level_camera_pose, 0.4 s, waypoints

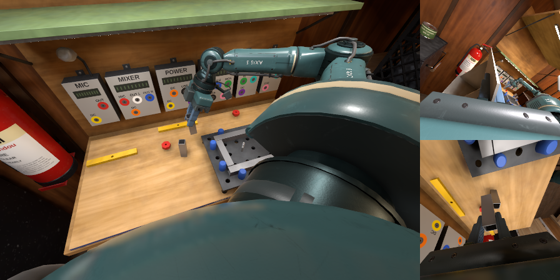R -71 379 432, -39 91 -13, 31 -1 -95, 25. L -554 140 -309, -6 1 100, 88 -48 6, 3. Base. Head -49 48. Camera 549, 0 74 67, 100 0 0
R482595358461591487531499405025 L361535173494501600588452506003 B500500500 E500500

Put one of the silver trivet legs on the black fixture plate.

R508598357459590486532499405000 L362535173494499600587452505000
